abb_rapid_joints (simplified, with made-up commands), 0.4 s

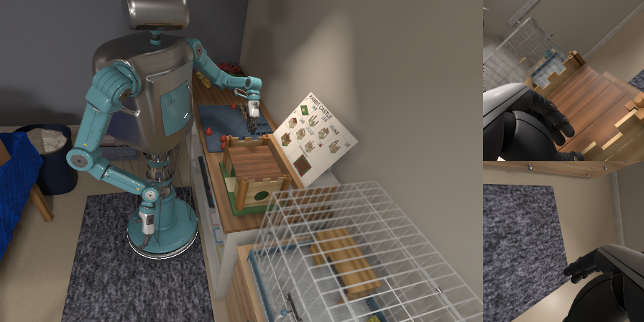R joints -22 22 -16 94 -15 -76 52, 156 -361 732, -53 -18 -83, 74 -57 -35, 96, tips 15 -12 123, 21 106 124, 4 106 125. L joints 14 47 -11 120 70 -72 -20, 399 226 1058, 4 -11 -99, -61 79 -11, 20, tips 15 -30 124, 21 -64 125, 4 -64 125. Torso joints 449. Base. Camera 678 -838 1774, -20 73 -65, 91 38 15
T_ROB_R: MoveAbsJ [-21.6,22.3,-16.3,94.2,-15.0,-75.6,52.5], v10, fine, tool0;
T_ROB_R: g_MoveTo 96.0;
T_ROB_R: Set_thumb [15.1,-12.0,123.1];
T_ROB_R: Set_index [21.2,105.6,124.3];
T_ROB_R: Set_middle [4.1,106.3,125.3];
T_ROB_L: MoveAbsJ [13.6,47.1,-11.2,120.2,70.2,-72.1,-19.6], v10, fine, tool0;
T_ROB_L: g_MoveTo 19.6;
T_ROB_L: Set_thumb [15.4,-29.5,124.2];
T_ROB_L: Set_index [21.3,-63.9,125.1];
T_ROB_L: Set_middle [3.9,-64.4,125.4];
Set_torso [448.9];
Set_base [0.0,0.0,0.0];

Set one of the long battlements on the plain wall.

T_ROB_R: MoveAbsJ [-21.6,22.3,-16.3,94.0,-15.0,-75.5,52.5], v10, fine, tool0;
T_ROB_R: Set_thumb [15.0,-12.0,123.1];
T_ROB_R: Set_middle [4.0,106.3,125.3];
T_ROB_L: MoveAbsJ [-12.0,51.3,10.7,125.0,67.7,-63.8,-15.6], v300, fine, tool0;
T_ROB_L: Set_index [21.3,-63.8,125.1];
T_ROB_L: Set_middle [3.8,-64.5,125.4];
